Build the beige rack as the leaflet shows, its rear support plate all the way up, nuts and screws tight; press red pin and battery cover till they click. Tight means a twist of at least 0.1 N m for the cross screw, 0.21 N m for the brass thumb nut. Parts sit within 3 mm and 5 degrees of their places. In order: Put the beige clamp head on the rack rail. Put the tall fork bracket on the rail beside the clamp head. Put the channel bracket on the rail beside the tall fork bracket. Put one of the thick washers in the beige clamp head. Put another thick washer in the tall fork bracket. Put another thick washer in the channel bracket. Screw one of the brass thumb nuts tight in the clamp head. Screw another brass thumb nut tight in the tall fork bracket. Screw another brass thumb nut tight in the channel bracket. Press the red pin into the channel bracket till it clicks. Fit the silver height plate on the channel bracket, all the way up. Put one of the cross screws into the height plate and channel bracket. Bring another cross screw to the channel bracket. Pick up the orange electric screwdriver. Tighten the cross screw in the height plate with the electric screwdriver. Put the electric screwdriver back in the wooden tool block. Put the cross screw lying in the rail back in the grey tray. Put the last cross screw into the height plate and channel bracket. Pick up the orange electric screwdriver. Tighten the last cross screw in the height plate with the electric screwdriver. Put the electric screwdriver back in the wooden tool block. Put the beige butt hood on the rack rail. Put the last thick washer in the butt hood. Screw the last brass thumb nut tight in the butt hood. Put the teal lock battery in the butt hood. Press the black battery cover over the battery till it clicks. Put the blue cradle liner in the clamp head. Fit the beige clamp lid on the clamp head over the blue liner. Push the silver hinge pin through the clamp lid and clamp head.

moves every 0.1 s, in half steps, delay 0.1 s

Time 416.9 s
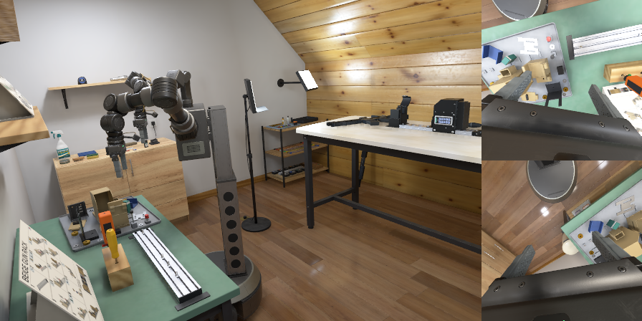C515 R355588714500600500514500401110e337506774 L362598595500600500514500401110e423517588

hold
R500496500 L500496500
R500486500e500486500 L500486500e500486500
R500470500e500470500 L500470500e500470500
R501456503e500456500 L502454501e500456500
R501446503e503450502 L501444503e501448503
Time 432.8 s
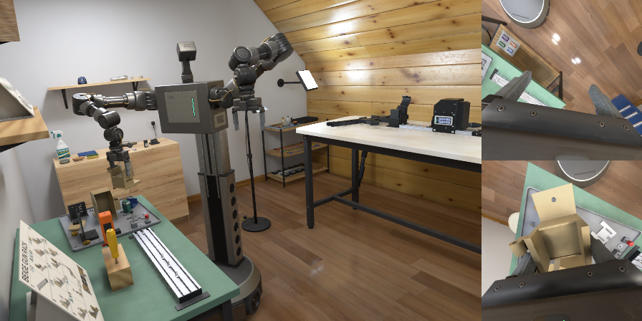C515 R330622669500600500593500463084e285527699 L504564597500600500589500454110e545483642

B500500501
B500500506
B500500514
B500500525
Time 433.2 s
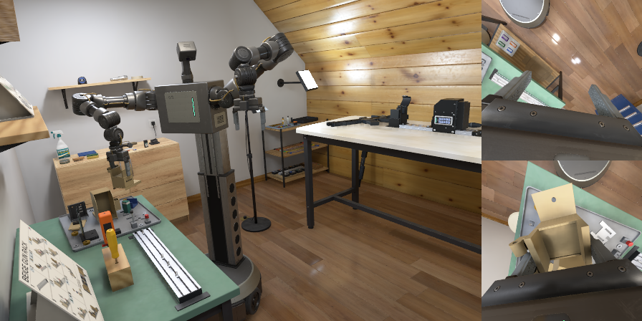C515 R331622668500600500593500464084e285527698 L505564597500600500589500455110e545483643

B500500536
R505492499 L506500501 B500500547
B500500556
L505500503 B500500563
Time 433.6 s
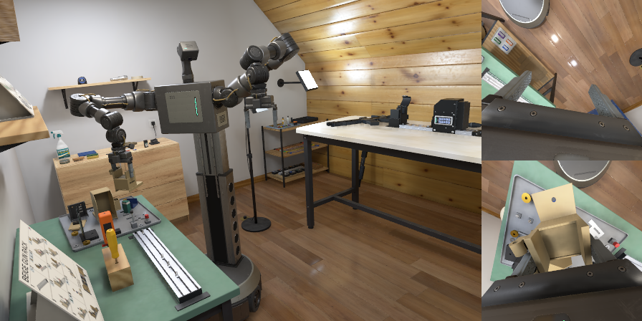C515 R339622657500600500597500474084e289527685 L520564606500600500593500465110e553483654

B500500570
R502496501 L502500504 B500500576
B500500580
B500500582
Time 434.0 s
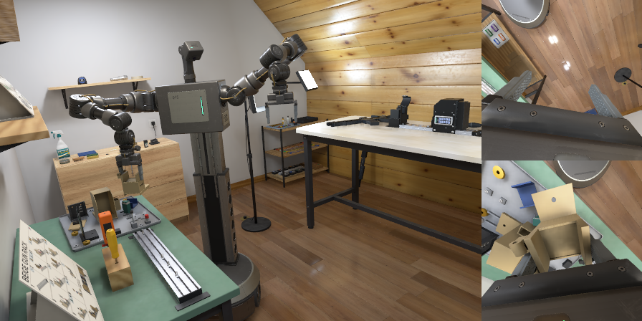C515 R356622640500600500600500494084e302527658 L544564627500600500599500484110e567483679

R502494501 B500500586
B500500585
B500500585
B500500581
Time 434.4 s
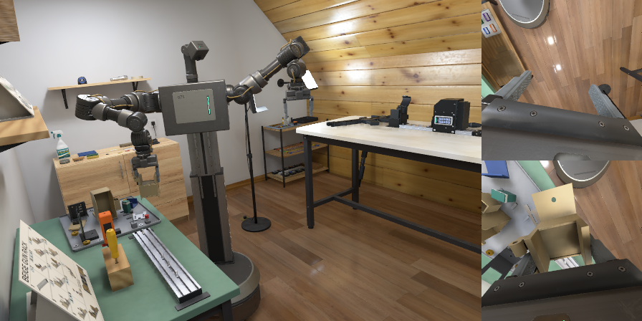C515 R382622625500600500598500518084e324527629 L567564657500600500600500508110e576483713

R499494502 B500500578
B500500573
B500500567
B500500558
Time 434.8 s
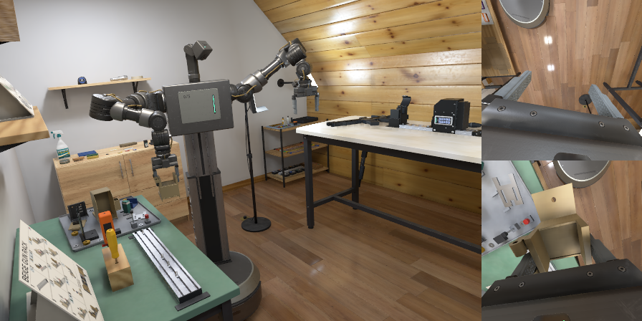C515 R406622617500600500592500539084e350527608 L580564688500600500596500530110e577483746

B500500548
R497494501 L498498499 B500500539
R496496500 B500500530
R496496500 B500500519
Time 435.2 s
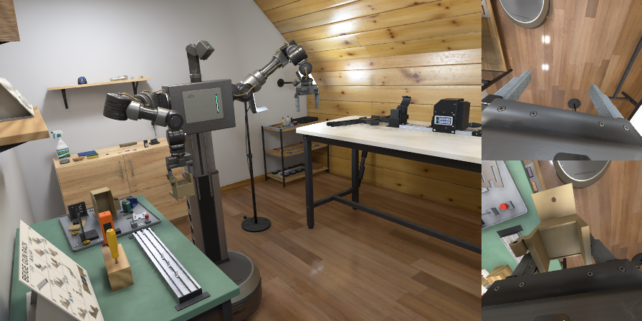C515 R422622615500600500586500551084e369527598 L585564708500600500591500542110e574483767

L498500499
R496494502 B505500501
B513500500
L499500497 B523500500
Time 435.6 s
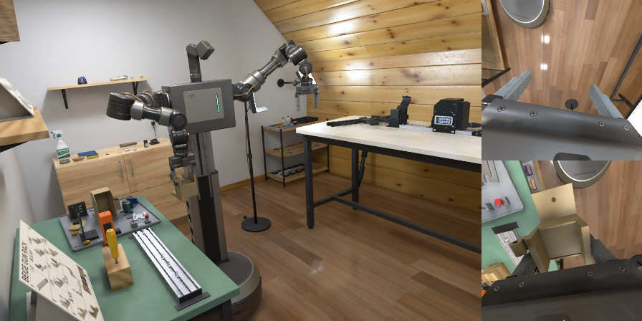C515 R425622614500600500585500553084e374527595 L585564711500600500590500544110e573483771

R504498493 B532500499
B542500499
B550500499
L502500497 B557500499
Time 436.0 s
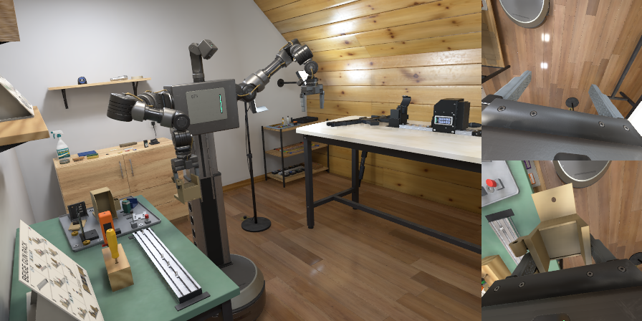C515 R431622601500600499585500553084e379527584 L592564698500600500590500544110e578483760

B563500499
B567500500
B571500500
B574500499
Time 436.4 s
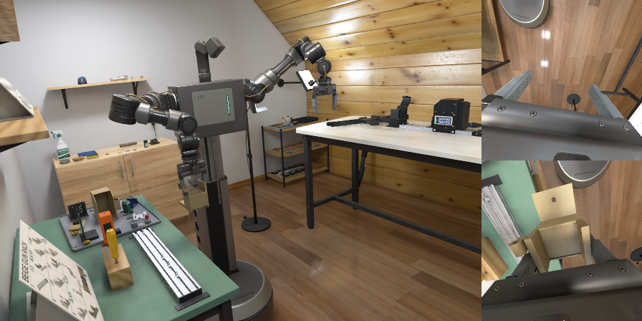C515 R442622578500600500585500553084e389527562 L603564674500600500590500544110e589483737

B575500499
B574500499
B572500500
B568500500
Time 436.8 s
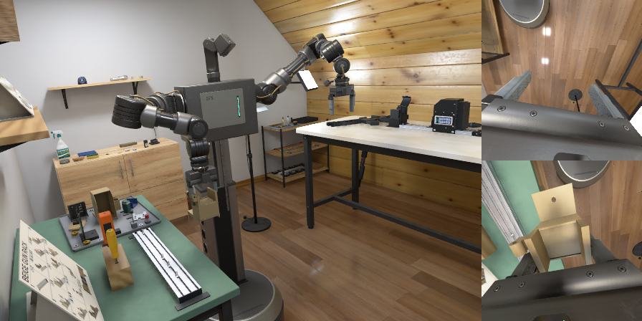C515 R455622550500600500585500553084e402527535 L617564646500600500590500544110e603483710

B563500500
B558500499
B550500499
B544500500
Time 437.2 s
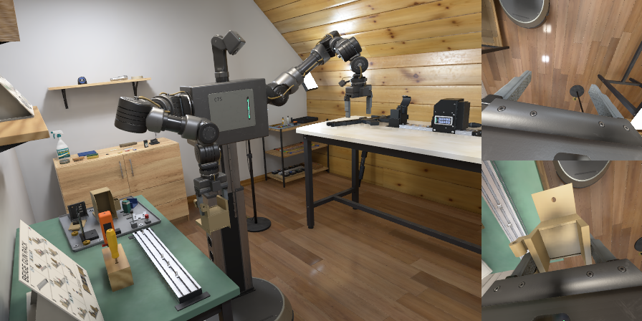C515 R466622527500600500585500553084e414527512 L628564623500600500590500544110e614483686

B535500500
B525500500
B515500500
hold
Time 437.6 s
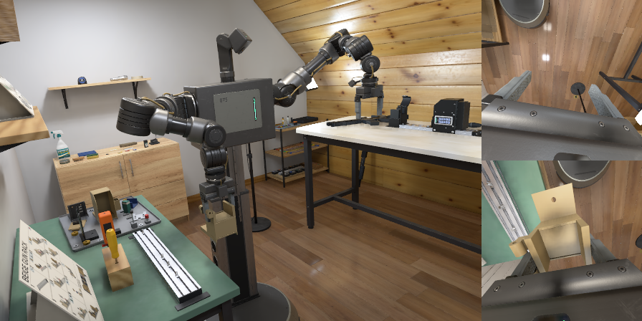C515 R472622515500600500585500553084e420527498 L634564611500600500590500544110e621483672

hold
hold
hold
hold
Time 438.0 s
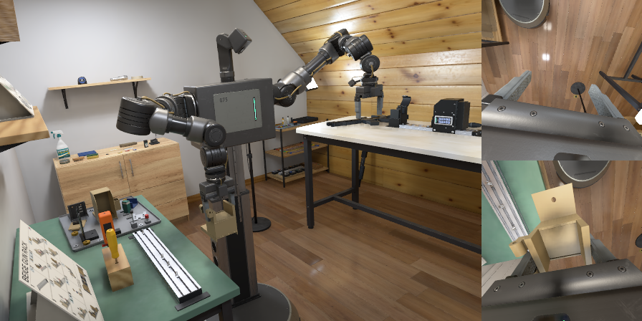C515 R472622515500600499585500553084e421527497 L633564612500600500590500544110e621483671

hold
hold
hold
hold
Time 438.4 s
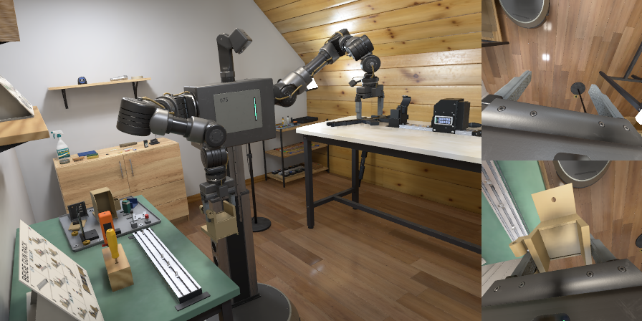C515 R472622515500600500585500553084e421527497 L634564611500600500590500544110e621483671

hold
hold
R494500487
R486506473
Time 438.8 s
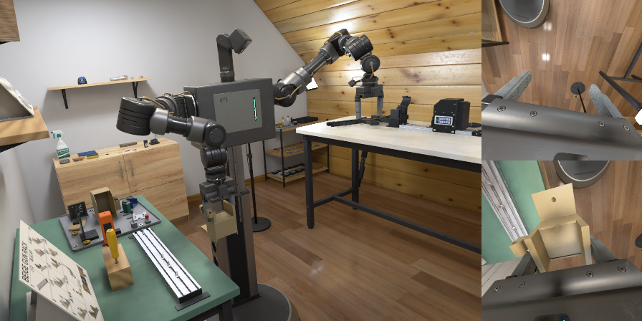C515 R472622515500600500585500553084e421527497 L633564611500600500590500544110e621483671

R473516456
R462522444
R449532429500498500500
R445538422
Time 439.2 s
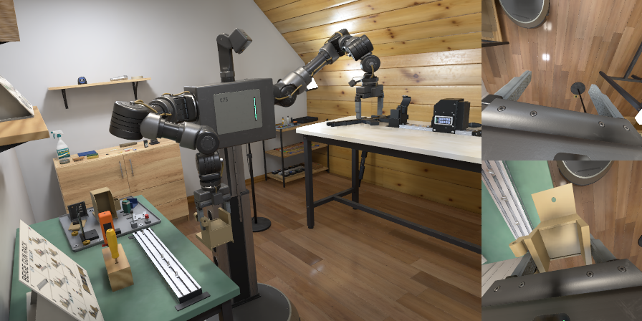C515 R468625508500600500585500553084e415530497 L634564612500600500590500544110e621483671

R448544424
R453540431e468516506
R466532444
R477522458
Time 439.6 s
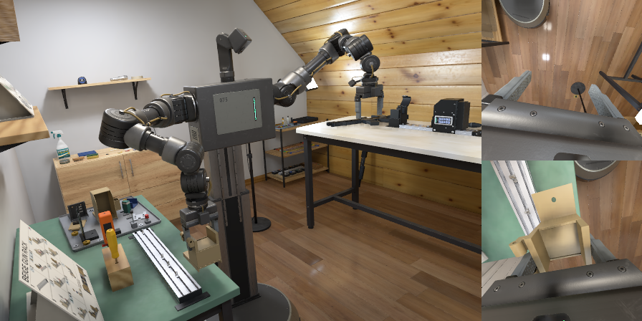C515 R457635492500600500584500554084e405535499 L633564611500600500590500544110e621483671

R490512478
hold
hold
hold
hold
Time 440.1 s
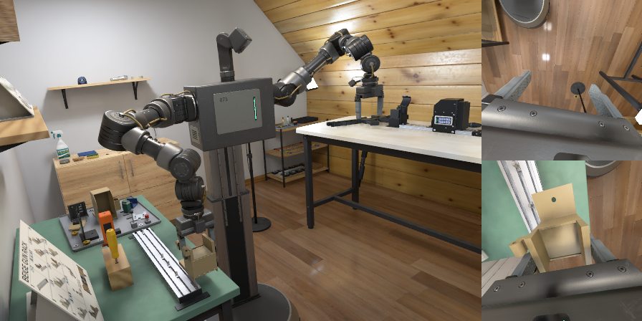C515 R455638487500600500585500553084e404537499 L633564611500600500590500544110e621483671

R500494500
R498494499
R486496492
R471500482
R454504472502500501500
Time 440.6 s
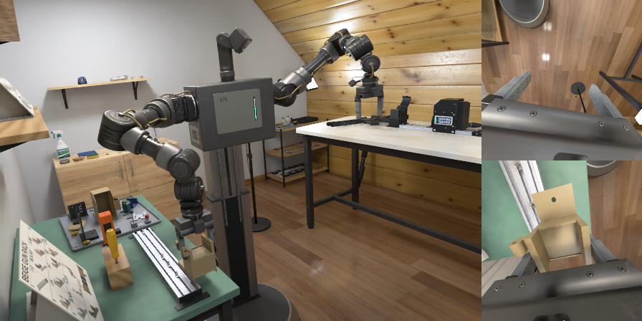C515 R453638486500600500584500554084e404537499 L634564611500600500590500544110e621483671

R443508467
R446510470502498501500
R459512475502500501500
R479514488
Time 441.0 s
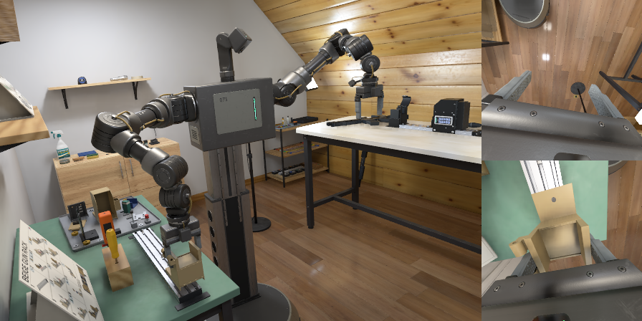C515 R443641480500600501584500554084e398538501 L633564611500600500590500544110e621483671

R493512496
R499506502
R502498501
hold
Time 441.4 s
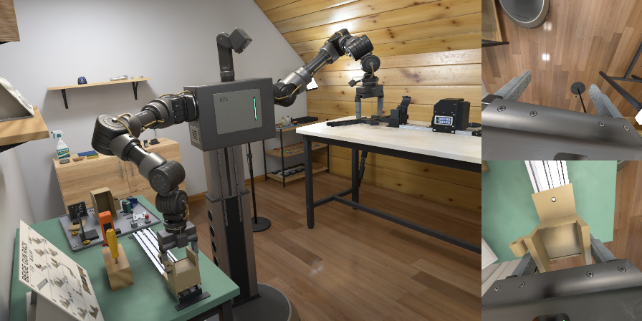C515 R442644479500600502584500554084e398540501 L633564611500600500590500544110e621483671

hold
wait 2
R501492503
hold
hold
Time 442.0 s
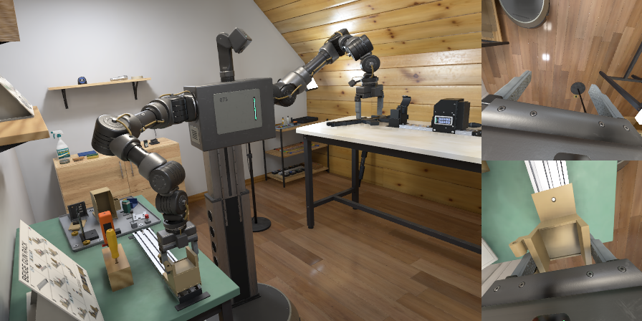C515 R442644479500600502584500554084e398540501 L633564611500600500590500544110e621483671

hold
R500500500
R500508500
R501514503e505504499
